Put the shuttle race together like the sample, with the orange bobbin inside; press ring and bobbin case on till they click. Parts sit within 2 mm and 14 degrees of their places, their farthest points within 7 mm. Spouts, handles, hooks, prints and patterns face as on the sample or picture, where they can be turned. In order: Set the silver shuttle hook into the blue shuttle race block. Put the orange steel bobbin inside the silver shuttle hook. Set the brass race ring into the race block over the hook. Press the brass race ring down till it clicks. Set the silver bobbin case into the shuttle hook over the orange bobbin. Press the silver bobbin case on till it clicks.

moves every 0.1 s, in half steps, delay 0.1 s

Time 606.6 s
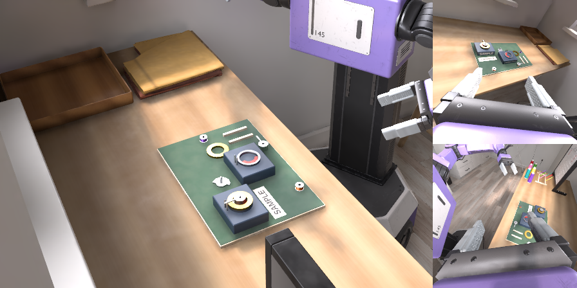C538 R506668617556551435440470426094e470679727 L577699525411544515510485598094e685696572

hold
L490502501500500497500
L473504503500498494490
L445506505501496489500
L413510509501492480492
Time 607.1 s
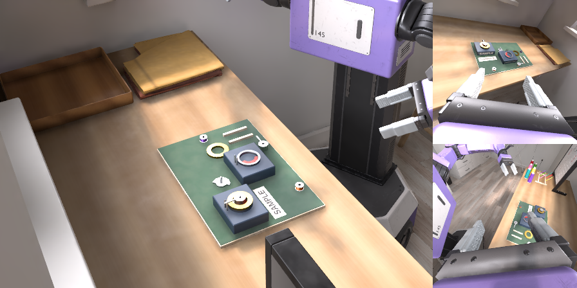C538 R506668617556551435440470426094e470679727 L574700525412546515509485598084e684693570

L388514510501488475500
L371518512501486469492
L362522512500484467500
L358522513500484467493
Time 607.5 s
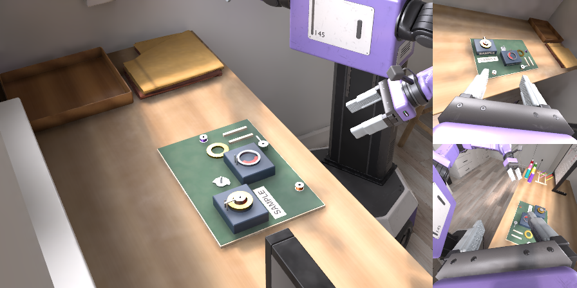C538 R506668617555551435440470426094e470679727 L555702526420559510500483599068e671677564

L358524513499484469500
L358526513499484469492
L358530513497482470500
L359534512497482470492
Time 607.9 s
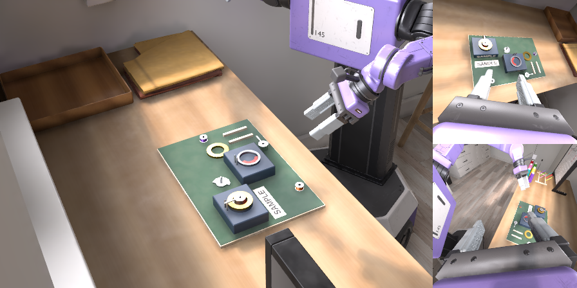C538 R506668617555552435440470426094e471679727 L533707528431572504489484598053e648662560

L361538513497480470500
L364544511494480470492
L366552511494480470500e317486534
L369560511493480471489e317508543
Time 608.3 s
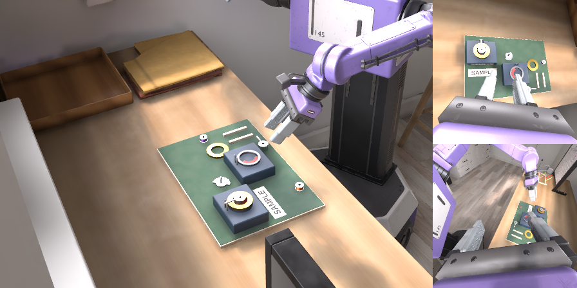C538 R506668617555552435440470426094e470679727 L512713530444583496477489597037e621657562

L378572511493480471500e322530548
L388584510493478471500
L408592508494480476500
L430596507494484481500
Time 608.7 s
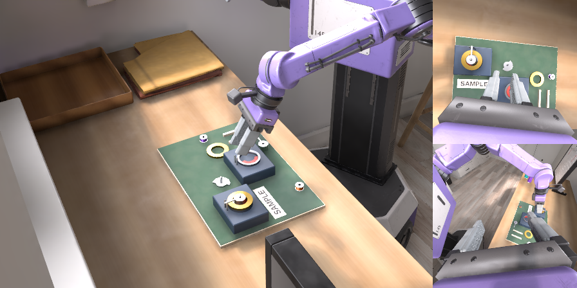C538 R506668617555551435440470426094e470679727 L494726531459590488465496594026e594663569

L454584506495490488500
L474568502
L487544501
hold
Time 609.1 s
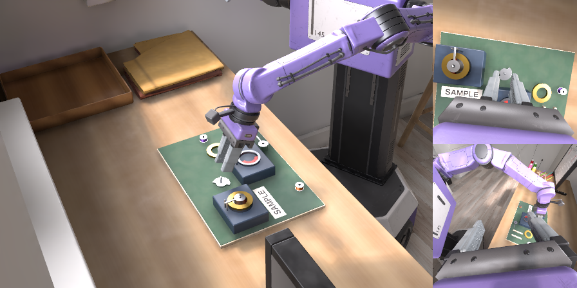C538 R506668617556551435440470426094e470679727 L488737532464592485461500592026e584672572

hold
hold
hold
L501512499
L500524497
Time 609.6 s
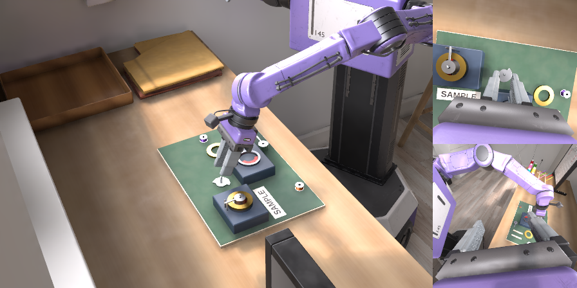C538 R506668617556551435440470426094e470679727 L488739532464592485461500592026e584672572

L501534499
L499534499500500500485
L500530500
L500522500
